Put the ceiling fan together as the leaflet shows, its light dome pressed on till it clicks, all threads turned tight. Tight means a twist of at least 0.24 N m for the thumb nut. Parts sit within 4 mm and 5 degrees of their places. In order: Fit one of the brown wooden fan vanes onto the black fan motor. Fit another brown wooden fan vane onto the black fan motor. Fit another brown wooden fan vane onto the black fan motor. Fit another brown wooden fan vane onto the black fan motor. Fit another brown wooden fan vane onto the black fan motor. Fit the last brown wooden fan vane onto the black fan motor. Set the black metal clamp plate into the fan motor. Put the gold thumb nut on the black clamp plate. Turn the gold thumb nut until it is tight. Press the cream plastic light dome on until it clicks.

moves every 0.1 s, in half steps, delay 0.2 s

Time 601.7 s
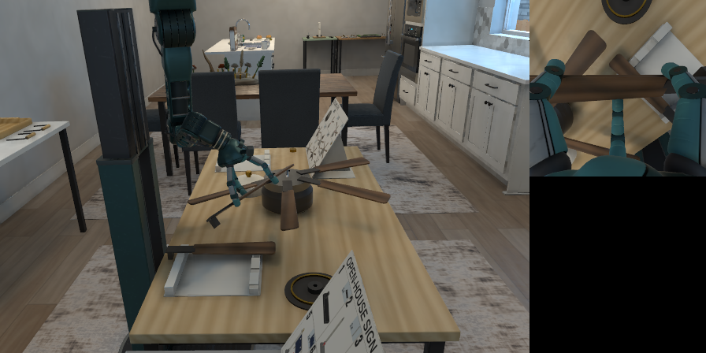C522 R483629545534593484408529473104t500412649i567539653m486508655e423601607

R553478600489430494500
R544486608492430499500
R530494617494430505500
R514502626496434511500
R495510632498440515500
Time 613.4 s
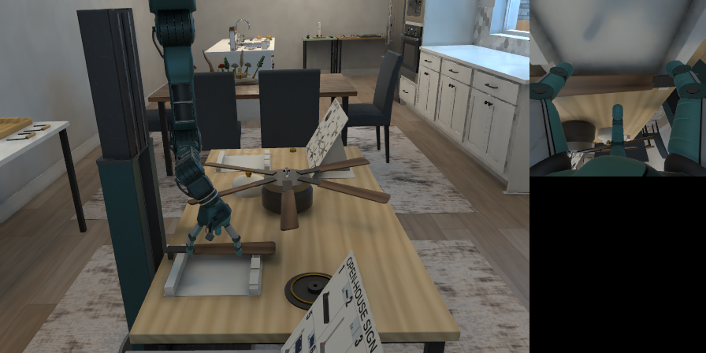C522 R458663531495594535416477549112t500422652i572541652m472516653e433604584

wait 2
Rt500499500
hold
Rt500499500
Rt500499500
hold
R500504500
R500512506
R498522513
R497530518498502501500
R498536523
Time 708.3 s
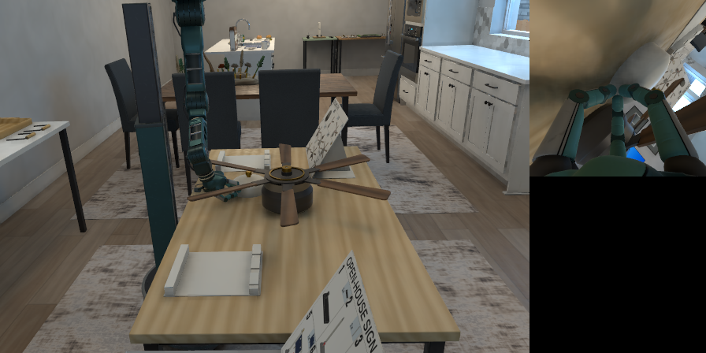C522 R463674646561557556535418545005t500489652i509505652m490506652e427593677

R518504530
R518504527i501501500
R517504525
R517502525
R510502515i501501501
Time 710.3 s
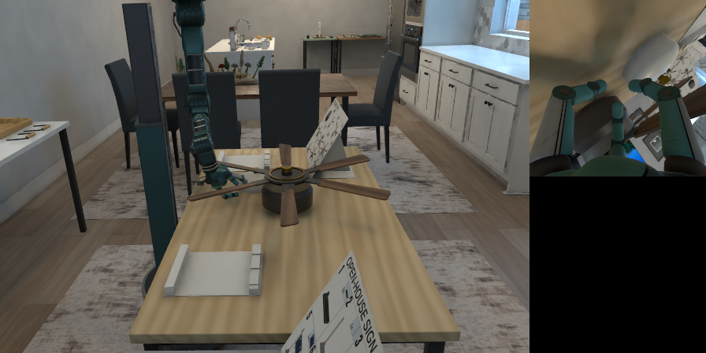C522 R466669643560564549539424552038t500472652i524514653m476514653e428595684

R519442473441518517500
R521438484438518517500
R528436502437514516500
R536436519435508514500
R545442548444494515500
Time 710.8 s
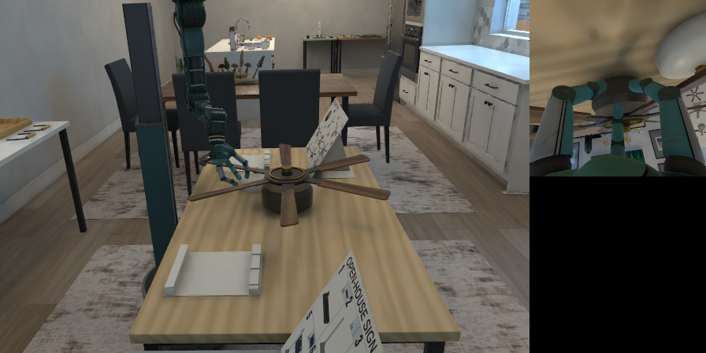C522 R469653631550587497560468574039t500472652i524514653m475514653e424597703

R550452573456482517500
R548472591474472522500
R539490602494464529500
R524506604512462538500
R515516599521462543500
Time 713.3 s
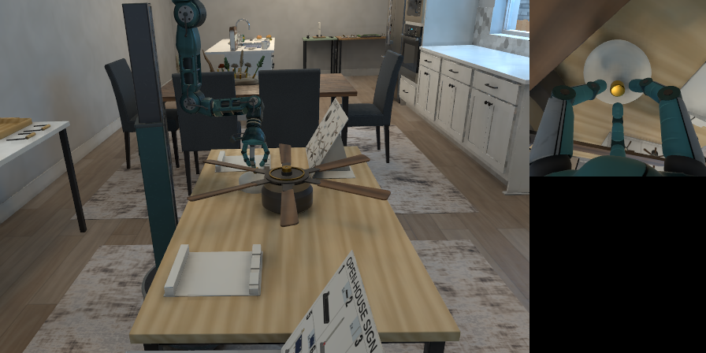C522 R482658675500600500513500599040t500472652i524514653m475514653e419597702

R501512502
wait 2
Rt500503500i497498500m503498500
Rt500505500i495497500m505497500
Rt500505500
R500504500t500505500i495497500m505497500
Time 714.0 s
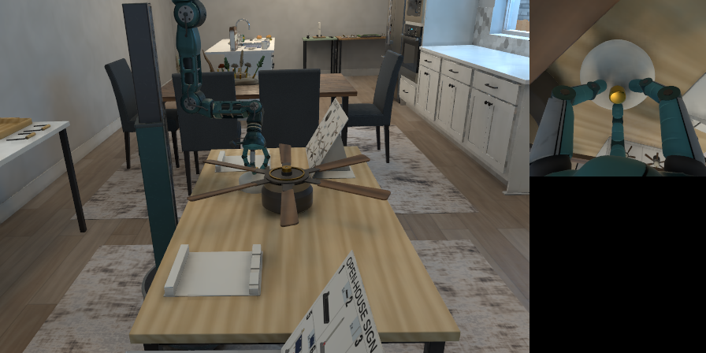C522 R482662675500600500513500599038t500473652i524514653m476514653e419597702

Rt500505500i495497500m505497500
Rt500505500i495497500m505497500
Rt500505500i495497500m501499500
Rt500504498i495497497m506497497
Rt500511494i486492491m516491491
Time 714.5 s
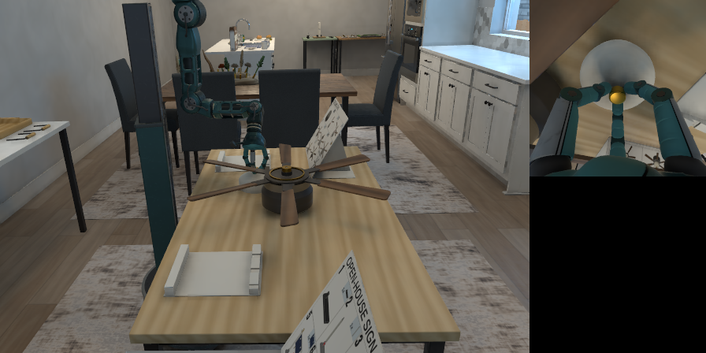C522 R482662675500600500513500599024t500480653i517510653m482510653e419597702

Rt500516491i480489487m521488487
Rt500515493i481489489m520488488
hold
hold
R500488500
R500470500
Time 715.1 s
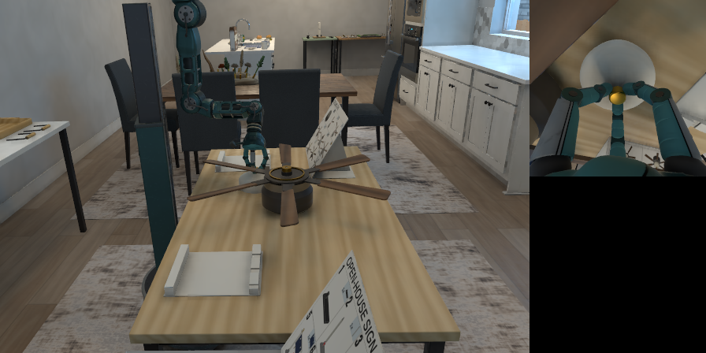C522 R482662675500600500513500599019t500482652i515509652m483510652e419597702

R499450511502502496500
R497434521501504489500
R496416522499510480500t500515493i481489489m521488488
R498406515492514473500t500517491i478488486m523486486
R508404491487516467500t500519489i476486484m526485483
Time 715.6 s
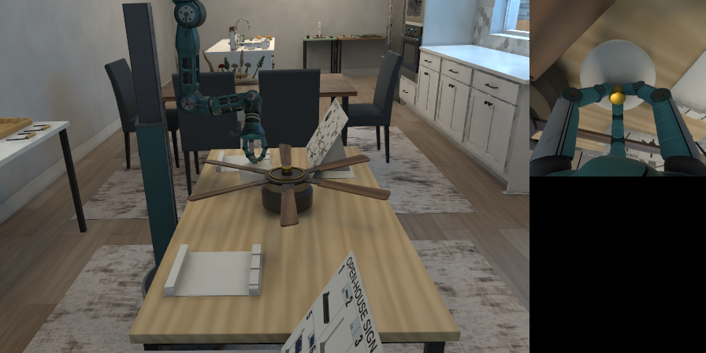C522 R482650677506600500515499599019t500482652i515509652m483510652e416596702

R521408463483516465500t500520489i475486483m527484482
R538420435481514469500i475486483
R553434414480512475500
R563446402487508488500
R568456395494506500500
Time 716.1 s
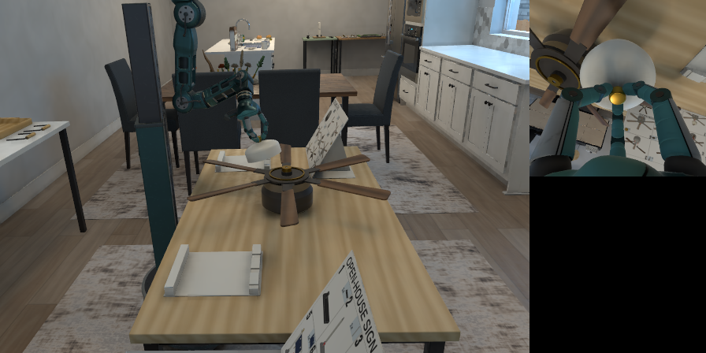C522 R488626669533593484529506596019t500482652i515509652m484509652e411596702

R573466389505504514500
R570474388512502526500
R562482395517500535500
R553492409522498537500
R539508432519498531500
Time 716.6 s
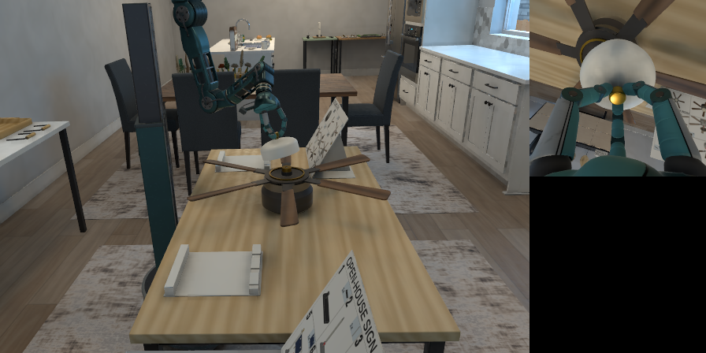C522 R505616641523596485532507595019t500482652i515509652m484509652e441595694

R524522455514500522500
R513526475509500513500
R506520489505500506500
R502512496503500503500
R500506497
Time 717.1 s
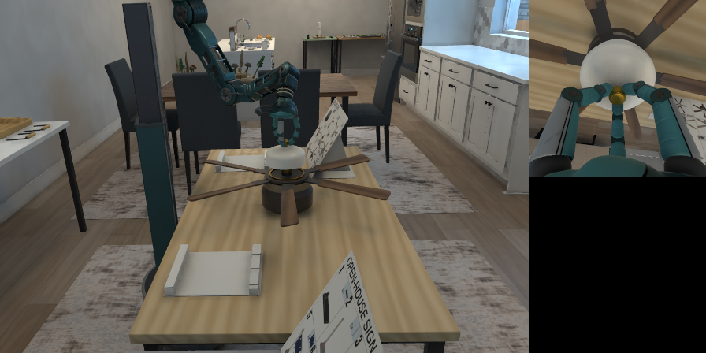C522 R512620627501600500530499595019t500482652i515509652m484509652e463584677

hold
hold
R500502500
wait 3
R503514500499498498500
R506526500497498497500
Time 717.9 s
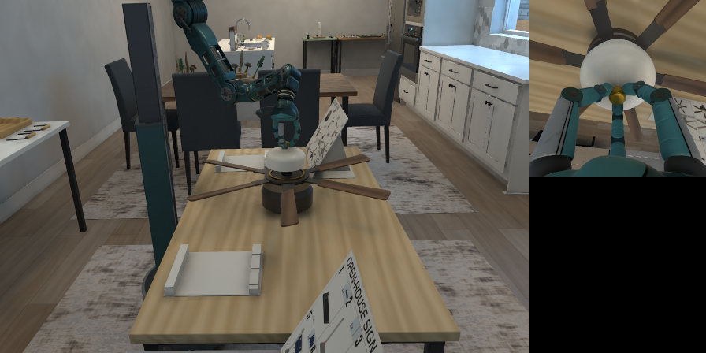C522 R512621627500600501530499595019t500482652i515509652m484509652e464583677

R503530500
R503526500
R500524500
R500522500
R500520500
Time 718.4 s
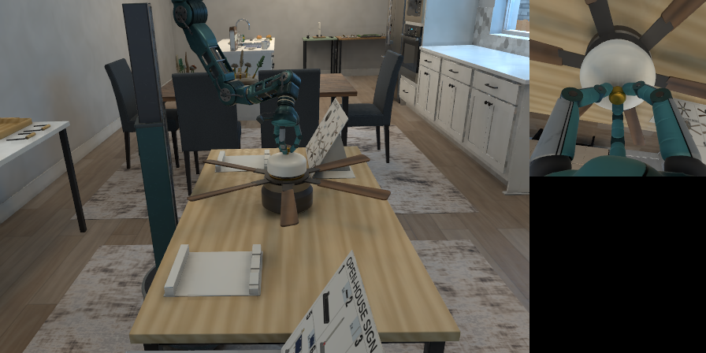C522 R513627627501600500529500596019t500482652i515509652m484509652e463584677

R500516500
R500516500
R500514500
R500520500
R500526500i475487484
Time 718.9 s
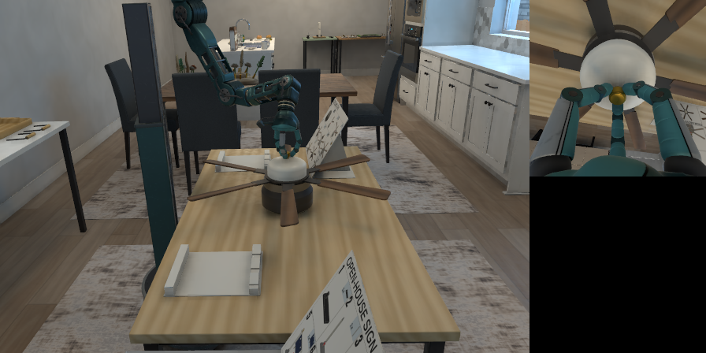C522 R513630627502600499529500596019t500483651i515509652m484509652e462585678

R500530500
R500532500
R500534500
hold
hold
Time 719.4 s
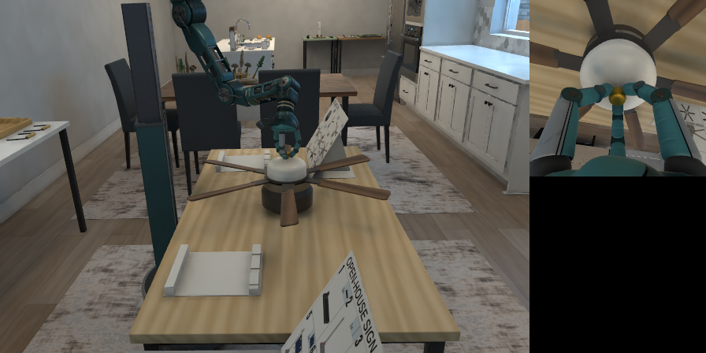C522 R513631627503600499529501596019t500483651i515509651m484509652e462585678

R500522500
R500510500
R500502500
R500496500
R500496500
Ri475485483
hold
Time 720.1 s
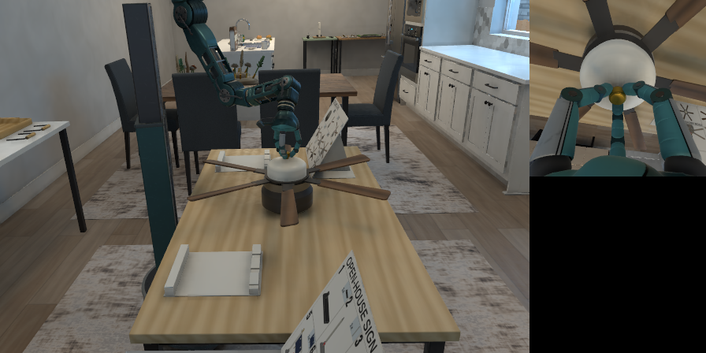C522 R513630627501600500529500596019t500482651i515509651m484509652e462585678

hold
hold
Rt500491499i505503499m495503499
Rt500493497
Rt500493497i506503499m494503499
Rt500489500i506503498m493504499
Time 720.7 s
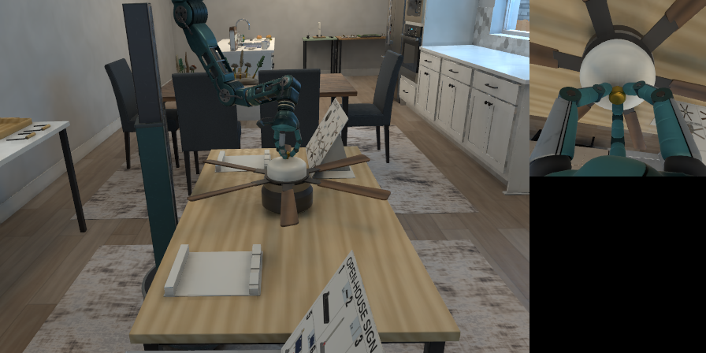C522 R513630627501600500529500596023t500479650i517510651m482510652e462585678

Rt500492503i508505501m491505501
Ri508505502
Rt500498502
Rm499501501
Rt500500501
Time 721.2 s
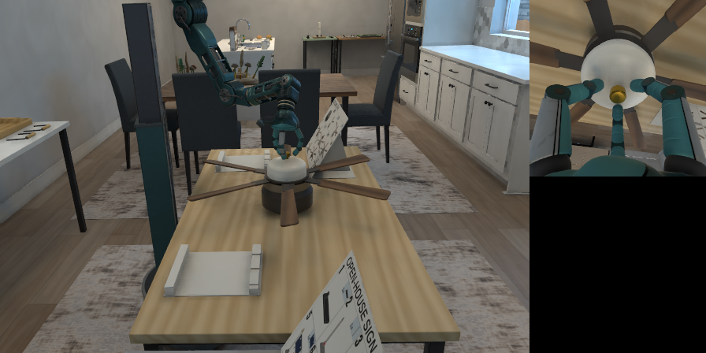C522 R513630626502600500529500596047t500468651i527516651m472516652e462585678

hold
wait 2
R500488500
R500470500
R497446503496500495500
R491428508492500491500
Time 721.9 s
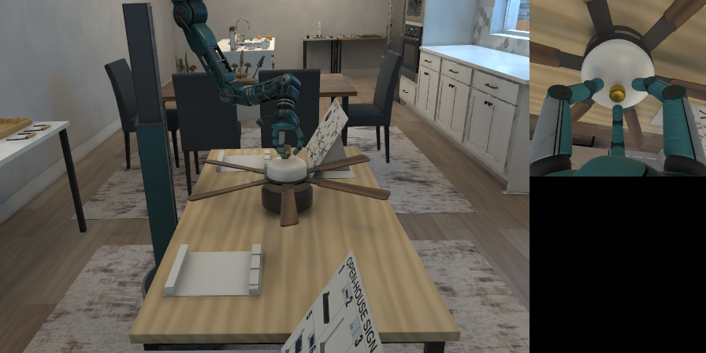C522 R513628627502600500529500596049t500467653i529516652m471517653e462585678

R476420521484500482500
R461418534475500471500
R449430545470500465500
R443442547468500464500
R449456542473500466500
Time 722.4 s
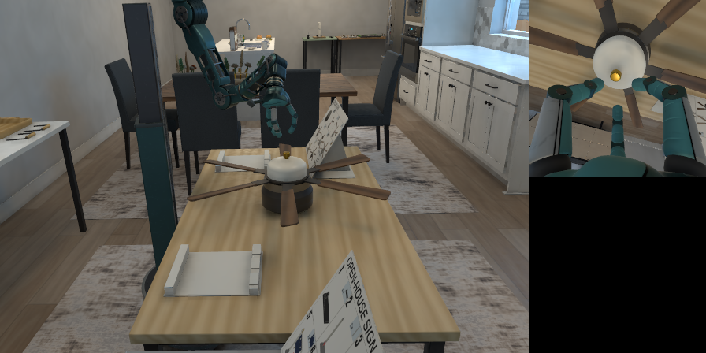C522 R508608631518597485530509595049t500467653i529516652m471517653e456589683

R460468533478500472500
R473480521486500481500
R485490510489500488500
R494496505
hold
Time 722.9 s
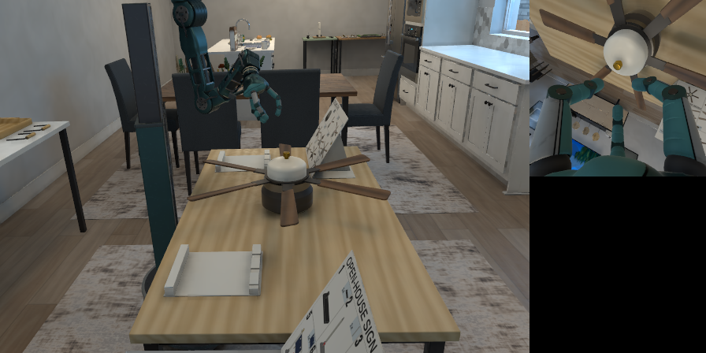C522 R497597639541585466534520592049t500467653i529516652m471517653e435596696

R498502501500500500500
hold
hold
hold
hold
hold
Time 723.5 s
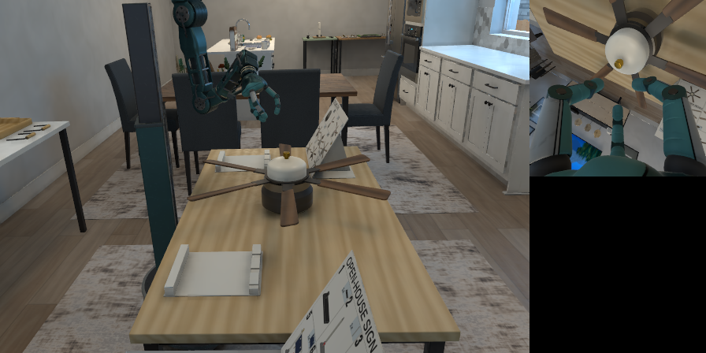C522 R497597640542584465534521592049t500467653i529516652m471517653e433596697

hold
hold
hold
hold
hold
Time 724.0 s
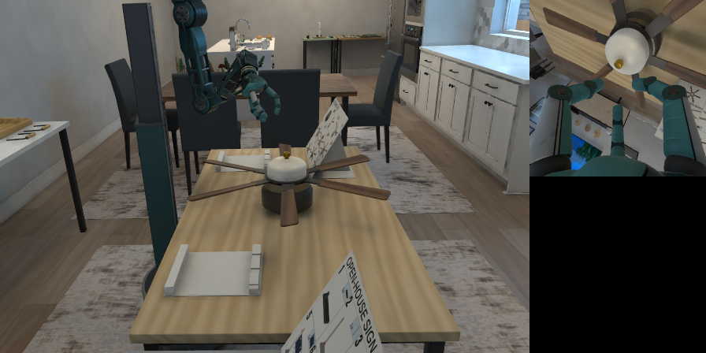C522 R497597640542584465534521592049t500467653i529516652m471517653e433596697

done
